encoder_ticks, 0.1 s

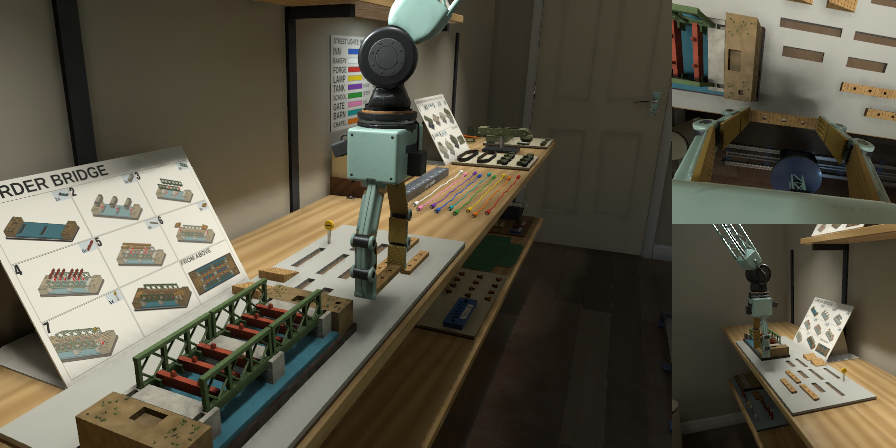R joints -17 43 101 0 36 17, 790 229 92, 1 0 -100, 0 -100 0, 128. Torso joints 163. Camera 490 1019 430, 42 -86 -29, -90 -44 0
1857,2540,3193,2046,2455,2240,128,163

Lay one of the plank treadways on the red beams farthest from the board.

1825,2539,3129,2045,2524,2272,126,163
